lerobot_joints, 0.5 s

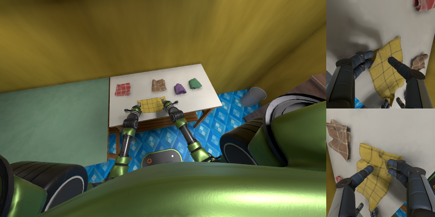R joints -13 -15 103 17 -15 155, 529 -112 38, 55 9 -83, -77 -35 -54, 32, tips 0 -25 145, 12 24 146, -12 24 146. L joints -15 -14 102 10 -14 162, 534 106 36, 55 -9 -83, 77 -33 54, 32, tips 0 25 146, 12 -24 146, -12 -24 147. Torso joints 647. Base. Head -11 63. Camera 94 -12 853, 45 -9 -89, -19 -98 0
{"right_j1.pos": -13.3, "right_j2.pos": -15.1, "right_j3.pos": 102.7, "right_j4.pos": 16.7, "right_j5.pos": -14.9, "right_j6.pos": 155.2, "right_grip.pos": 25, "right_thumb_x.pos": 0.0, "right_thumb_y.pos": -24.7, "right_thumb_z.pos": 145.1, "right_index_x.pos": 11.5, "right_index_y.pos": 24.2, "right_index_z.pos": 146.3, "right_middle_x.pos": -11.5, "right_middle_y.pos": 24.1, "right_middle_z.pos": 146.4, "left_j1.pos": -14.5, "left_j2.pos": -14.2, "left_j3.pos": 101.5, "left_j4.pos": 10.2, "left_j5.pos": -14.1, "left_j6.pos": 162.3, "left_grip.pos": 25, "left_thumb_x.pos": 0.0, "left_thumb_y.pos": 25.1, "left_thumb_z.pos": 145.7, "left_index_x.pos": 11.5, "left_index_y.pos": -23.7, "left_index_z.pos": 146.4, "left_middle_x.pos": -11.5, "left_middle_y.pos": -24.0, "left_middle_z.pos": 146.6, "t1.pos": 647.4, "forward.pos": 0.0, "left.pos": 0.0, "turn_left.pos": 0.0, "pan.pos": -11.0, "tilt.pos": 62.9}

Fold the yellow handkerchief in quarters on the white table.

{"right_j1.pos": -12.6, "right_j2.pos": -15.0, "right_j3.pos": 102.7, "right_j4.pos": 18.9, "right_j5.pos": -15.2, "right_j6.pos": 152.9, "right_grip.pos": 26, "right_thumb_x.pos": 0.0, "right_thumb_y.pos": -25.0, "right_thumb_z.pos": 145.2, "right_index_x.pos": 11.5, "right_index_y.pos": 24.7, "right_index_z.pos": 146.3, "right_middle_x.pos": -11.5, "right_middle_y.pos": 24.3, "right_middle_z.pos": 146.4, "left_j1.pos": -14.7, "left_j2.pos": -14.2, "left_j3.pos": 101.8, "left_j4.pos": 9.4, "left_j5.pos": -14.3, "left_j6.pos": 163.2, "left_grip.pos": 25, "left_thumb_x.pos": 0.0, "left_thumb_y.pos": 25.7, "left_thumb_z.pos": 145.8, "left_index_x.pos": 11.5, "left_index_y.pos": -23.9, "left_index_z.pos": 146.3, "left_middle_x.pos": -11.5, "left_middle_y.pos": -23.9, "left_middle_z.pos": 146.5, "t1.pos": 647.4, "forward.pos": 0.1, "left.pos": -0.1, "turn_left.pos": 0.0, "pan.pos": -11.1, "tilt.pos": 62.9}
